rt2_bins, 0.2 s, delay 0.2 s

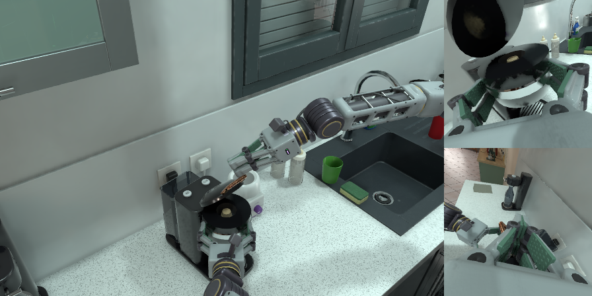R 602 -360 1259, 83 35 -43, 39 -92 0, 0. L 624 -323 1069, 14 -97 -20, -99 -15 0, 106. Camera 523 321 1804, 14 -80 -58, -99 -16 -1

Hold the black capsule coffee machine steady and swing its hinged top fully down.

0 119 136 107 126 132 129 255 128 128 128 128 128 128 36
